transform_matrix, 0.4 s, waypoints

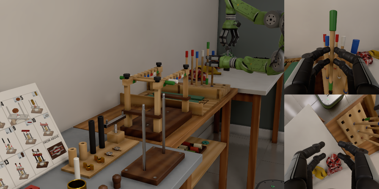R 503 -349 1037, 1 3 -100, 56 83 4, 33, tips 18 -25 146, 18 25 147, -18 24 146, -18 -25 147. L 550 -109 970, 97 -24 0, -24 -97 0, 6, tips 18 12 146, 18 -11 146, -18 -11 146, -18 12 147. Base. Camera -85 1771 1301, 48 -84 -26, -87 -49 -2
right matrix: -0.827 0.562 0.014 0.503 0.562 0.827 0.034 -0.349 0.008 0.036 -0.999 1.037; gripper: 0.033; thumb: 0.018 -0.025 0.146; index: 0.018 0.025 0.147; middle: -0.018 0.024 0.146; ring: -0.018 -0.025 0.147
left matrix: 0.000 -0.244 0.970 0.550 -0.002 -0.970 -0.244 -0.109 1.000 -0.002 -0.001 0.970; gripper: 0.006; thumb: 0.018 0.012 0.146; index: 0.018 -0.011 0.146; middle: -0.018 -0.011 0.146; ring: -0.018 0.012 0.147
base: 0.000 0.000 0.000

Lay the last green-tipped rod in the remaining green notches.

right matrix: -0.827 0.562 0.014 0.503 0.562 0.827 0.033 -0.348 0.006 0.035 -0.999 1.037; middle: -0.018 0.023 0.147; ring: -0.018 -0.024 0.147
left matrix: 0.394 -0.114 0.912 0.582 -0.015 -0.993 -0.117 0.028 0.919 0.032 -0.393 1.022; gripper: 0.000; thumb: 0.018 0.000 0.141; index: 0.018 0.008 0.138; middle: -0.018 0.007 0.138; ring: -0.018 -0.008 0.137
